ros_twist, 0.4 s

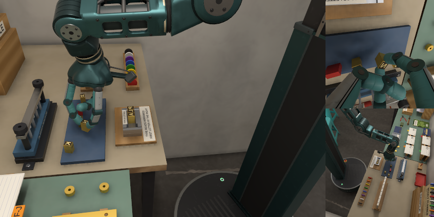R 506 -181 64, 25 19 -95, 74 59 31, 25, tips 0 29 106, 15 8 154, -15 8 154. Base. Camera 591 314 487, -40 -67 -62, -88 48 6

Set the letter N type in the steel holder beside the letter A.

twist: {linear: {x: -0.050, y: 0.018, z: 0.031}, angular: {x: 0.12, y: -0.25, z: -0.99}}
gripper: {position: 0.010}
thumb: {thumb_x: 0.000, thumb_y: 0.000, thumb_z: 0.000}
index: {index_x: 0.000, index_y: 0.000, index_z: 0.000}
middle: {middle_x: 0.000, middle_y: 0.000, middle_z: 0.000}
cmd_vel: {linear: {x: 0.000, y: 0.000}, angular: {z: 0.000}}
